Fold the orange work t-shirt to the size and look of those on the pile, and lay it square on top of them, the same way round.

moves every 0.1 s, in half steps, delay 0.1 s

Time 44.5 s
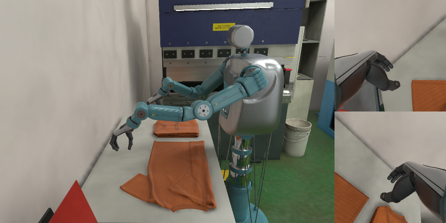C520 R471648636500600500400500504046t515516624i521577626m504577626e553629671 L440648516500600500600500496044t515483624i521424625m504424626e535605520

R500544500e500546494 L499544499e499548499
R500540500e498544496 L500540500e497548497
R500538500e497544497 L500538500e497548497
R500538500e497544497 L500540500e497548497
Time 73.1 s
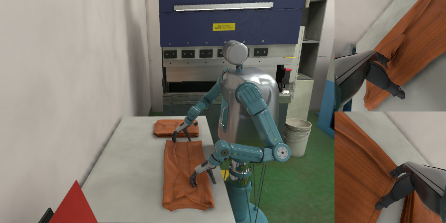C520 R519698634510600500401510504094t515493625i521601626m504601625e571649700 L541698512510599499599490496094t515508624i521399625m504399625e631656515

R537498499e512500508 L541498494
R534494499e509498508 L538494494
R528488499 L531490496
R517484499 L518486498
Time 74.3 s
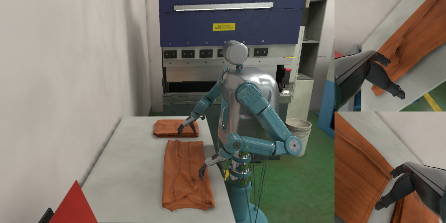C520 R528686634505600500400505504094t515493625i521601626m504601625e572647703 L550686511506600499600494496094t515508624i521399625m504399625e642649514

hold
hold
R500500500
Rt500502500i500498500m500498500 L497498500t500498500i500503500m500503500
R501500499500496503500t500507500i500492500m500492500 L480494501501502501500t500492500i500509500m500508500
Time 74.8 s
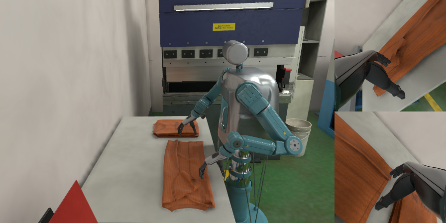C520 R528685634505600500400505504091t515494625i521599626m504600625e572647702 L550685511505600499600495495091t515506625i521401625m504400625e641649514

R501500499500494503500t500511500i500489500m500488500 L462492503500502503500t500489500i500512500m500512500
R500502500500490503500t500510500i500490500m500488500 L451492506500502503500t500489500i500511500m500512500
R500502500500488503500t500510500i500490500m500488500 L447490511500504503500t500490500i500512500m500512500
R500500500500488503500t500510500i500490500m500488500 L444488514500506503500t500489500i500512500m500512500e438526484
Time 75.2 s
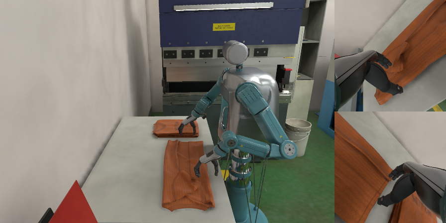C520 R528685634503600500400503497067t515505625i521587626m504587625e573646704 L540683512503600500600497493065t515494625i521414625m504414625e631653510

R500500500500486503500t500510500i500490500m500489500 L441486517500508503500t500490500i500511500m500511500e436526487
R500502500500486503500t500509500i500491500m500495500 L440486521502510504500t500491500i500505500m500505500
R500502500500484503500t500502500i500495500m500496500 L440488524502510504500t500500499
R501500499497482503500t500502500i500497500 L443488526500512503500t501491499i500508499m500504499
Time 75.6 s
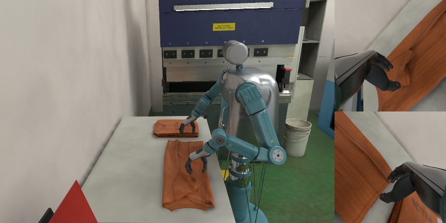C520 R528685634501600501401501486046t515516625i521576626m504577626e573644707 L527680516501600500599499487046t515484625i521424626m504423625e617658506

R500500500499480501500t500500499i500498500m500499500 L445488531500512503500t500498500i500501500m500502500
R500502500500478500500t500505499i500496499m500498499e498478520 L448490536500514503500t500493499i500504499m500503499
R503502500500478500500t500503500i500500499m500499500 L451490542500518500500t499501500i500497500m500499500
R506502500500476500500i500501500 L450490552500522500500
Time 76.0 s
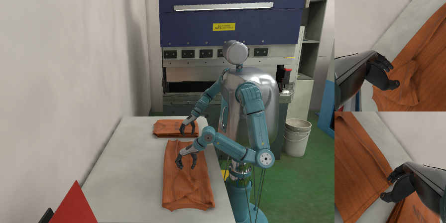C520 R529686633500600500405500469041t515519624i521574625m504575625e573640711 L514678525500600500596500474039t515480624i521427625m504425625e602659504

R508502500500474500500m500501500 L450490563500526500500
R511500500499472501500 L451490574501530501500
R513500501497470500500 L454490583501534501500
R516502501499470499500 L460492588501534501500e428502531
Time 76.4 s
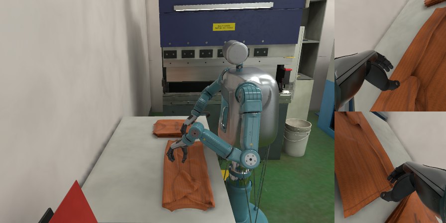C520 R531686633499600500413499451042t515519625i521575626m504575625e575635716 L505676539500600500589500455041t515481624i521425625m504425625e586659506

R516502501500470500500 L465494591500534500500e432502538
R514500499500470500500 L475494592501536501500
R514500499500470500500 L485496590501534501500
R515502498500470500500 L495500588501532501500
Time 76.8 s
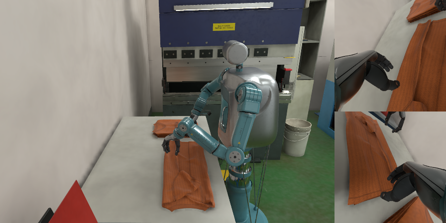C520 R534686633499600500426499433042t515519625i521575626m504575625e575631719 L499675559500600499575500434041t515481624i521425625m504425625e573659514

R513502501500472500500 L501502588500532500500
R513502501499474499500 L504502588500532500500
R513502501499474499500 L504504588501530499500
R514502499501474499500 L504508588503530500500
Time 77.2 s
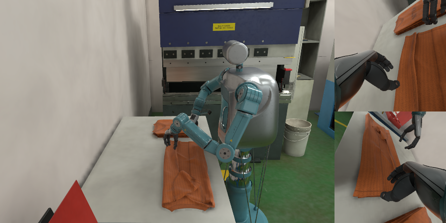C520 R537686633499600499441499419042t515519625i521575626m504575625e575627721 L499676578500600499557499418041t515481624i521425625m504425625e565658522

R513502498500474500500 L504508588501530501500
R513502498500476500500 L502508586501528501500e457482526
R513502501500478500500 L502508586500528500500e450472513
R511502500500478500500 L502512581500526500500e448466515
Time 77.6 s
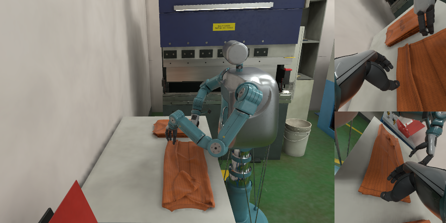C520 R540687633499600500457499410042t515519625i521575626m504575625e573624722 L500678597500600499538499407041t515481624i521425625m504425625e555654529

R511504500500478500500 L503512579503524500500e453466519
R511504500501478499500 L502512575503522500500e460470529
R511502500500480497500 L503512571500520500500e471478544
R510502498499480499500 L503514568500518500500
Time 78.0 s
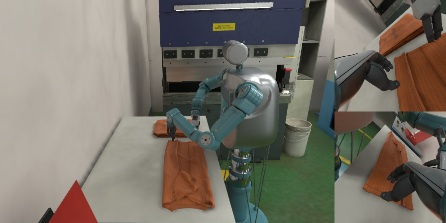C520 R542688633500600500474500404042t515519625i521575626m504575625e572622722 L500681615500600499520499402041t515481624i521425625m504425625e546648536

R510502501500482500500 L505518565503518500500
R508502500500484500500 L504518561503516500500
R508504500500484500500 L505520556501514501500
R507502498500486500500e490492499 L505518554501512501500e489482541
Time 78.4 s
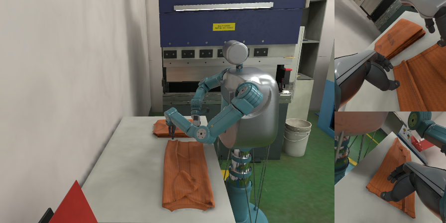C520 R544688633500600500485500401042t515519625i521575626m504575625e570621722 L501685626500600500509500400041t515481624i521425625m504425625e544645547

R506502500500488500500 L506518549500512500500e483476533
R506502500500488500500 L505518542500510500500e483474530
R506504500500490500500 L504516537500508500500e487478526
R504502501500494500500 L502508521e494486516
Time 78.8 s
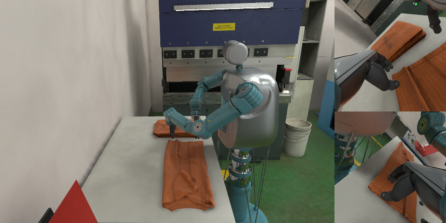C520 R545689633500600500493500400042t515519625i521575626m504575625e569620722 L502688636500600500501500400041t515481624i521425625m504425625e541640554

hold
L500500500
hold
R500502500 L499504501
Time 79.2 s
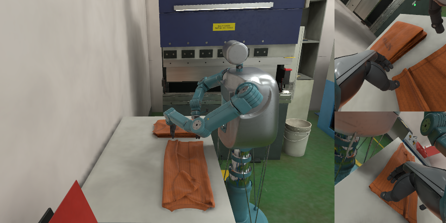C520 R546689633500600500494500400042t515519625i521575626m504575625e569620722 L502689637500600500501500400041t515481624i521425625m504425625e541639555

R500516500 L497516506e497496506
R500532500 L499532510e495492509
R500540503 L500538508e495492509
R500538500 L500538503e497494506
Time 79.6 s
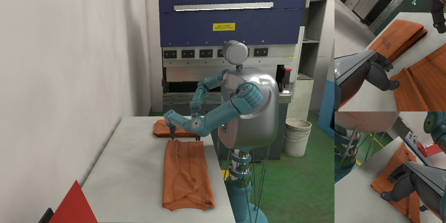C520 R546694633500600500494500400042t515519625i521575626m504575625e569623721 L502694638500600500501500400041t515481624i521425625m504425625e540638556

R500532500 L500532500e500496506
R500526500 L500526500e500498506
R500520500 L500520500e500498506
R500516500 L500516500e499496504
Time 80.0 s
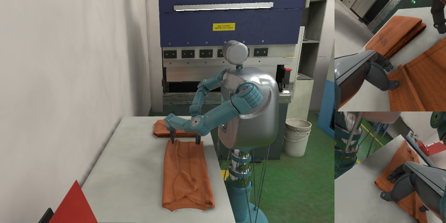C520 R545701633500600499494499400042t515519625i521575626m504575625e569625719 L502701638500600500501500400041t515481624i521425625m504425625e540637558

R500512500 L500512500e497496503
R501510501 Le497496500
L499506499
Ri501502500
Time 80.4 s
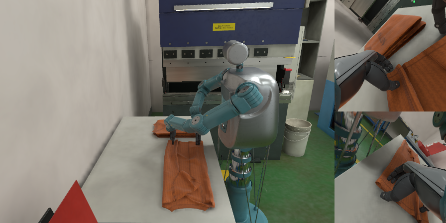C520 R546701633499600498494498400041t515519625i521574625m504575625e569625719 L502701638500600500501500400042t515482624i521425625m504425625e539636558

Rm500501501
hold
Rt500504500i500499501m500499501 Lt500497500i500502500m500502500
R500510503t500506500i500497501m500496501 L500508500t500495500i500504500m500504500
Ri500496500m500495500
Rt500505500i500495500m500495500 Li500504500m500504500e497498497
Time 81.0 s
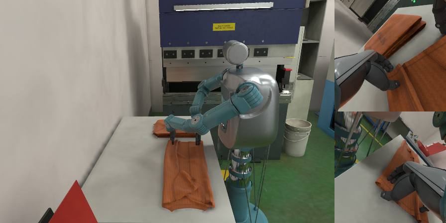C520 R545701632499600498494498400034t516523625i521572625m504572625e569626719 L502701638500600499501499400038t515481624i521428625m504427625e539636558

Rt500505500i500495500m500495500 Lt500496500i500504500m500504500
Rt499505500m500495500 Li500504500m500504500
Rt499505500i500495500m500495500 L501508499t500496500i500504500m500504500
Rt500505500i500495500m500495500 Lt500495500i500504500m500504500
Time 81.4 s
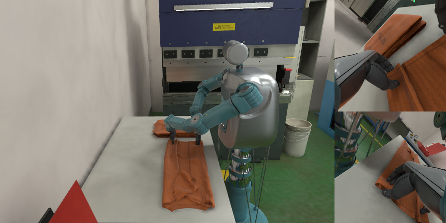C520 R546701632499600498494498400024t515528625i521568625m504567625e569626719 L502701638500600499501499400032t515479624i521433625m504432625e538635558

Rt500505500m500495500 Li500504500m500504500
Rt500505500i500496500m500495500 Lt500495500i500504500m500504500
Rt500505499i500496500m500495500 Lt500495500i500504500m500504500
Rt500506499i500496500m500495500 Lt500494500i500504500m500504500
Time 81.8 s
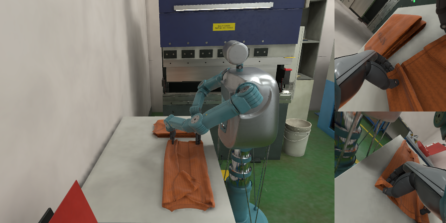C520 R545701632499600498494498400014t515533625i521563625m504562625e568626719 L502701638500600499501499400025t515477624i521437625m504437625e538635558

Rt500506500i500496500m500495500 Lt500494500i500504500m500504500
Rt500504500i500496500m500495500 Lt501498500i500504500m500504500
Rt500504500i500496500m500495500 Li500505500m500505500
Rt500506500i500495500m500494500 Li500505500m500505500
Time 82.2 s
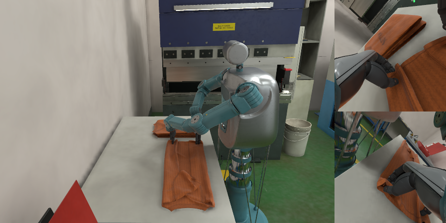C520 R545701632499600498494498400006t515537625i521559625m504558626e568626719 L502701638500600500501500400018t514474625i521442625m504441625e538635558

Rt500507500i500495500m500500499 Li500505500m500505500
Ri500499499m500498499 L501510499i500506500m500505500
Rt501516494i500491496m500494497 Li500506500m500505500
Rt503526488i499483493m500489496 Li500507499m500506500
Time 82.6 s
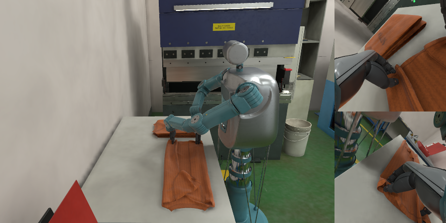C520 R545701632499600498494498400003t515540626i521558626m504557626e568626719 L501701639500600500501500400013t515475625i521448626m504447626e538635558

Rt504533483i499478491m501487494 Li500506498m500506499
R502512507 Lt501489498i500506498m500502498
Rm501489495 Lt502478494i499511495m500504496
Lt503469489i498517491m501507495
